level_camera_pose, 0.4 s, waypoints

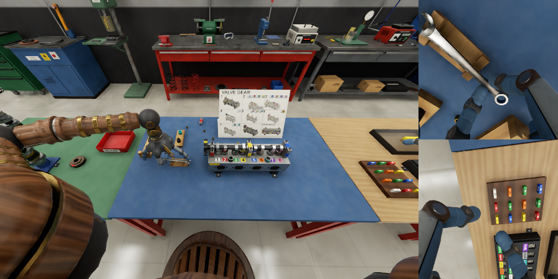R 863 432 241, 0 100 0, 79 0 61, 39, tips 0 -29 179, 145 0 158, 0 29 178, -140 0 163. L -240 647 434, 0 100 0, -1 0 -100, 6, tips 0 14 178, 122 0 174, 0 -12 178, -120 0 175. Base. Head 10 48. Camera 689, 0 75 66, 100 0 0
R716608310500600500579500561039t500500500i500500500m500500500r500500500 L440662358500600500499500400006t500500500i500500500m500500500r500500500 B500500500 E500500

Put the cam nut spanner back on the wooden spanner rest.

R716608310500600500578500562039r494500494 L440658358500600500498500400000t500482489i494500503m500526482r503500501
